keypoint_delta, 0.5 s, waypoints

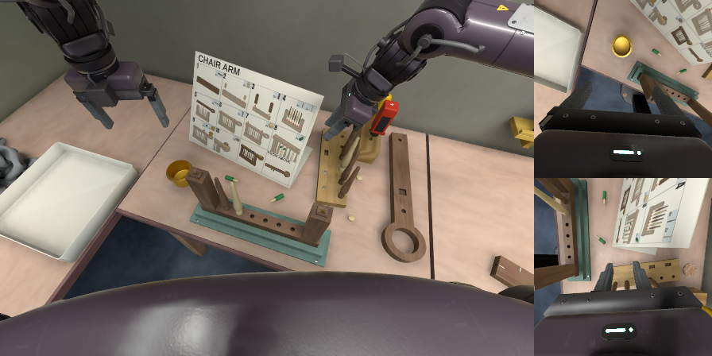R 157 420 396, -35 93 9, 24 -1 97, 35. L -281 350 352, 0 100 0, 100 0 4, 110. Base. Camera 684, 0 86 51, 100 0 0

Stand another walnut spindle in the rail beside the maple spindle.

R588534547496500530526499518 L500500500500500500500500500 B500500500
